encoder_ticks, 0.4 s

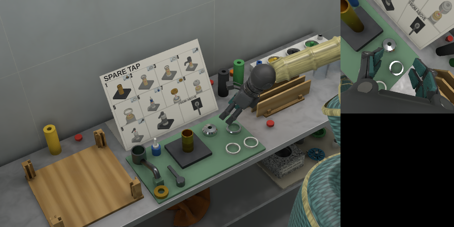R joints 120 35 65 119 86 51 47, 699 17 113, 38 30 -88, 64 -77 0, 75. Torso joints 511. Camera -526 697 1390, 69 -25 -67, -38 -92 -5
3408,2446,2789,3400,3032,2632,2580,75,511

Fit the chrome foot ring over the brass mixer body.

3384,2445,2770,3400,3001,2612,2585,75,512
